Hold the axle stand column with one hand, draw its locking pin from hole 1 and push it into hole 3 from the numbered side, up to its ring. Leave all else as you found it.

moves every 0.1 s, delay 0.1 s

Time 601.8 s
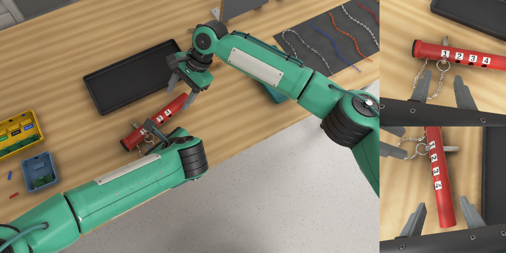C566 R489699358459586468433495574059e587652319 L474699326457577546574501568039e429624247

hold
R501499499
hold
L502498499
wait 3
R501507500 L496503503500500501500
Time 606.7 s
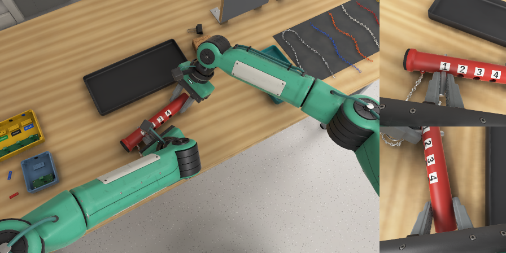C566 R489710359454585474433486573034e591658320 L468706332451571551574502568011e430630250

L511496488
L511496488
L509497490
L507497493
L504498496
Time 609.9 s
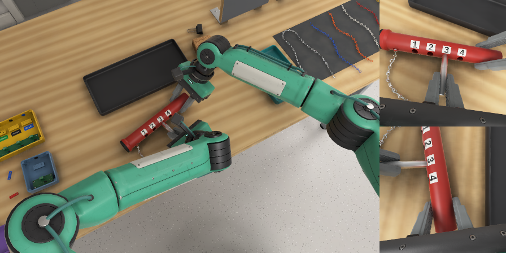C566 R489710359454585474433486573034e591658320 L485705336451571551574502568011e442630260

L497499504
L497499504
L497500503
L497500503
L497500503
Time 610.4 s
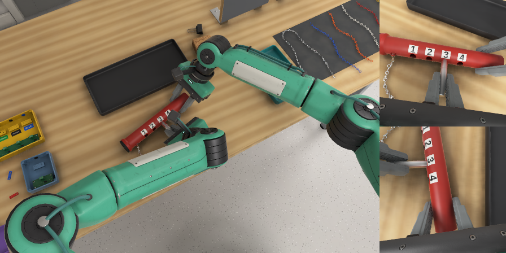C566 R489710359454585474433486573034e591658320 L483705338451571551574502568011e441631260

L497500503
L497500503
L497499503
L497499503
L497500503
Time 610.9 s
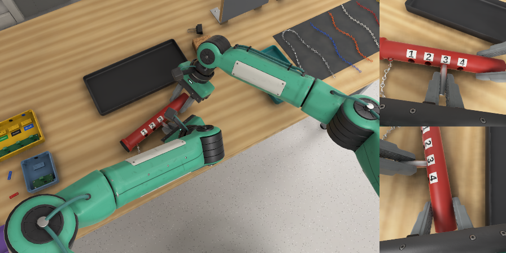C566 R489710359454585474433486573034e591658320 L481706340451571551573502568011e441631260

L497500503
L497500503
L497500503
L498499502
hold
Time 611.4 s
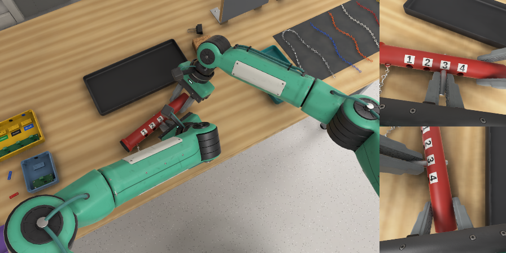C566 R489710359454585474433486573034e591658320 L479706342451571551574502568011e441632259

hold
L501499499500500500528
hold
hold
hold
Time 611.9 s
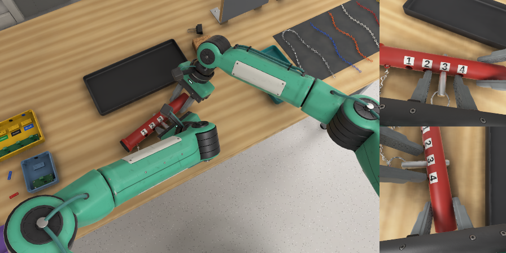C566 R489710359454585474433486573034e591658320 L479706342451571551574502568039e441632259

L501499498
L506499493
L511498488e503497502
L513498487501499500500
L511498489
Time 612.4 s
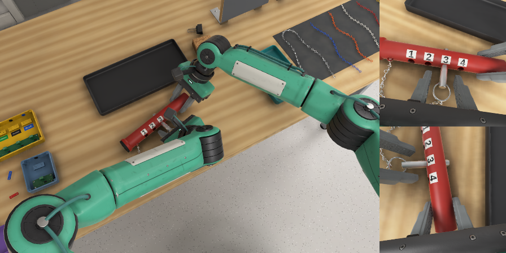C566 R489710359454585474433486573034e591658320 L482706339451571551574502568039e441631260

L508499492
L504499495
L502499497
hold
hold
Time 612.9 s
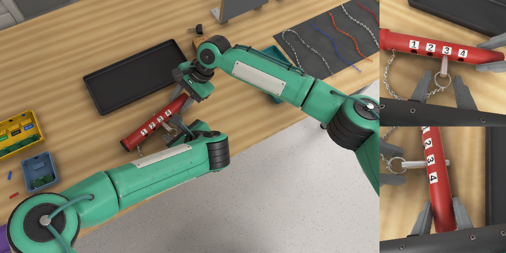C566 R489710359454585474433486573034e591658320 L485706336451571551573501568039e442631260

L500499500500500500461
hold
L501499499
hold
L500499500
R501499499499500499500 L497500503499500499500
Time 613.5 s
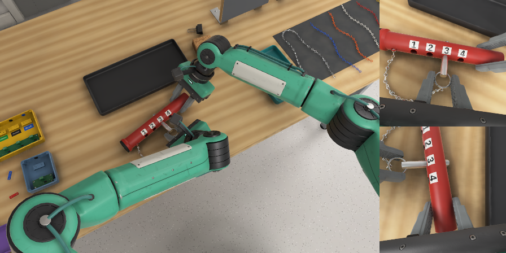C566 R489710359454585474433486573034e591658320 L485706336451571551573501568028e442631260

L493501507
R501499499498500498500 L490501509499500498500
L491502509498500498500
R501499499499500499500 L492502508
R501499499499500499500 L495501505
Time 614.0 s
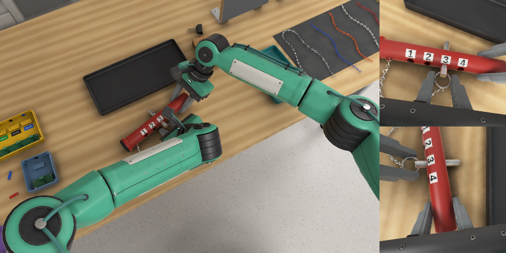C566 R489710360455585472433489574034e589658320 L481707341453573549573501568028e440632259

L497501503499500500500
L498501502
hold
L500500500
hold
hold
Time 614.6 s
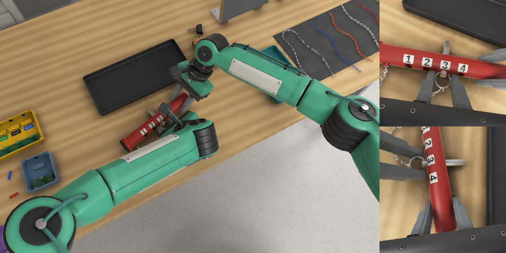C566 R489710360456585472433490574034e588658319 L479707342453574549573501568028e440632259

hold
hold
R502498498
hold
hold
R502498498
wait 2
R502498498499500499524 L500500500500500500515
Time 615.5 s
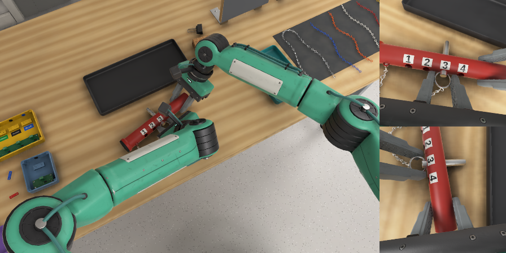C566 R489710359456585472433490574034e589658320 L479707342453574549573502568028e440632259

hold
hold
hold
L501498498
R501494499 L503494496
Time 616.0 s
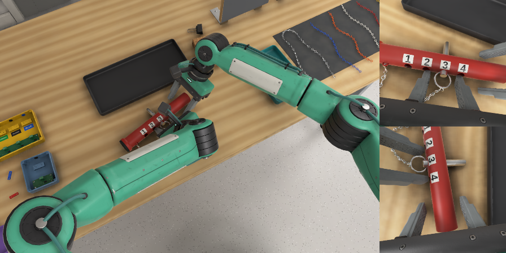C566 R490709359457585471433491574058e589658319 L479708343453574548573502568043e440632259

R502487499 L506490494
R504477501 L510481490e502489500
R506470502 L512473487e501483498
R508462503 L513463486e500479496
R509459504 L512458487e500478495
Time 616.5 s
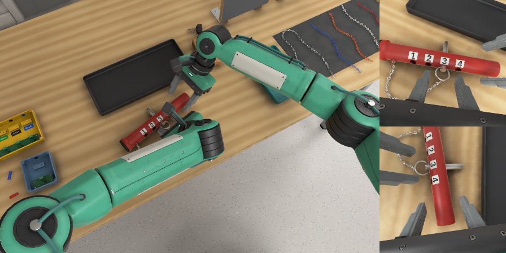C566 R491701360457585471433491574058e590653320 L483700339454574549573501568043e440627258

R508461504 L509455490e500477494
R506469502 L506459493e500480494
R504478501 L503468497e501485496
R503486501 L501480499
R502493500 L501490499
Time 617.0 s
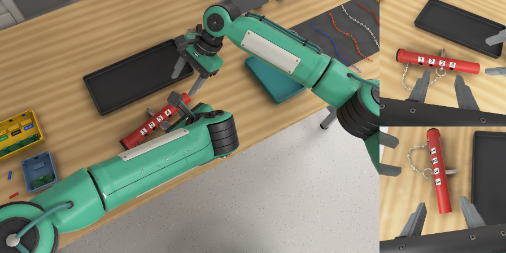C566 R494684362457585471433491574058e592645322 L487680334454574549573501568043e440616255

hold
hold
L500499499
hold
hold
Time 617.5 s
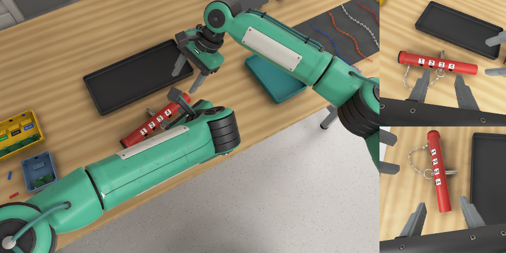C566 R494682362457585471433491574058e592644322 L487678334454574548573502568043e440615255

hold
hold
hold
hold
hold
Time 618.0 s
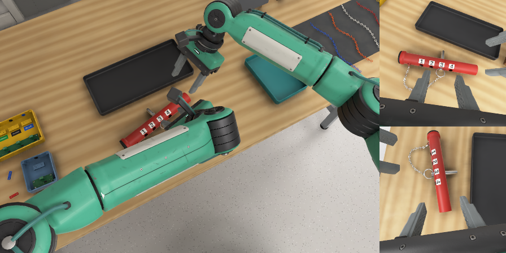C566 R494683362457585471433491574058e592644322 L487678334453574548573502568043e440615255

done
